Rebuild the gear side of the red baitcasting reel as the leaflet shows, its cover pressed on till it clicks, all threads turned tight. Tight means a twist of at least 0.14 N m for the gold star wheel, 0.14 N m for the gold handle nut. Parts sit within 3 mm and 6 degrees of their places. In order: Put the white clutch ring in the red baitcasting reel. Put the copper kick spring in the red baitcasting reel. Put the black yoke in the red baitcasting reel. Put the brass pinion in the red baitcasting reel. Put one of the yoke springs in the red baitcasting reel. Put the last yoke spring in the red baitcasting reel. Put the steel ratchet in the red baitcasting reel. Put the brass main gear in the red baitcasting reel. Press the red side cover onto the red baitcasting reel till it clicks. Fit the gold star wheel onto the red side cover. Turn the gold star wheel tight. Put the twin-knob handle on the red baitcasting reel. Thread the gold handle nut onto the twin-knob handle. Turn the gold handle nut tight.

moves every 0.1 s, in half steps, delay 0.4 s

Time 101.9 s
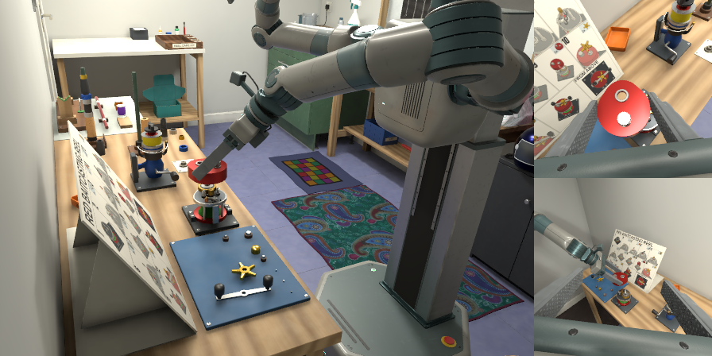C526 R491518557472542414410520539128e505556668 L469603474440576526540500592080e570519406

L507504528502554501500e494632466
L508506530501562503500e484634481
L510518531501566503500e470620503
L509532528501562503500
L508546521502542501500
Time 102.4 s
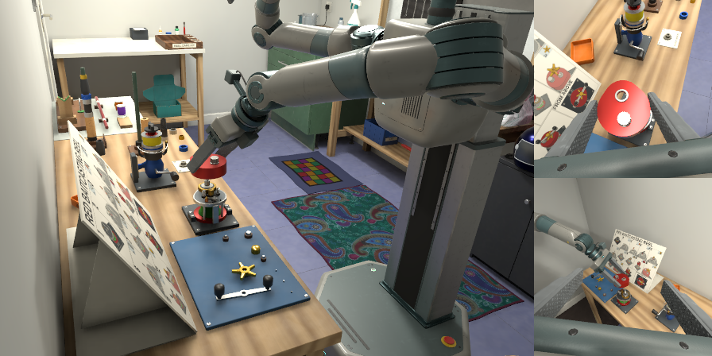C526 R491518557472542414410520539128e505556669 L469603479452576544568500573080e569531402

L504550511
L504538502499506502500
L503520499
hold
hold
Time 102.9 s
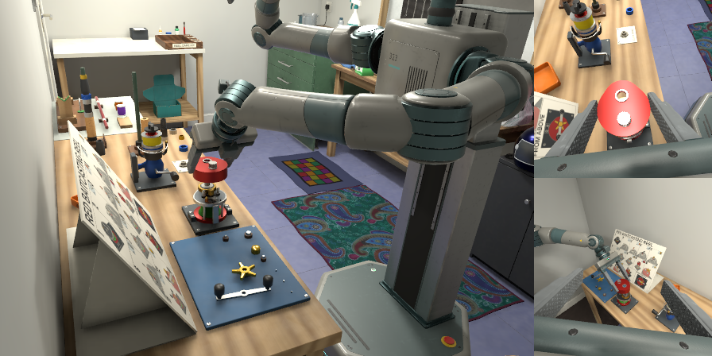C526 R491518557472542414410520539128e505556669 L470610484473575560591499542080e564552404

hold
L502500501
L501500503500502500500
L500500504
hold
L502502501
